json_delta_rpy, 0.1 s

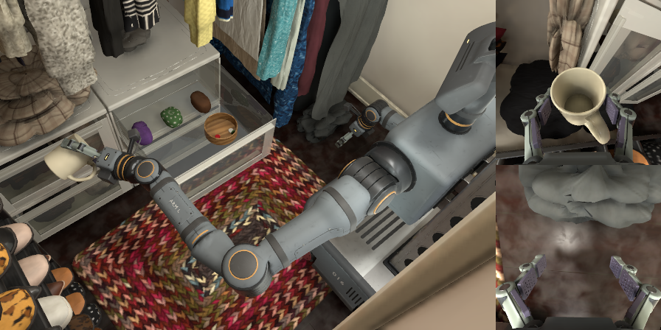R 388 -260 55, 25 4 -97, 5 -100 -3, 106. L 611 642 476, 86 46 -21, -8 -29 -95, 77. Camera -84 706 1378, 39 -37 -85, -61 -79 6

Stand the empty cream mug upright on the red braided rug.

{"left": {"position": {"x": -8.0, "y": 9.9, "z": -20.1}, "rotation": {"roll": -4.9, "pitch": -1.7, "yaw": 1.7}, "grip": 0.45}}
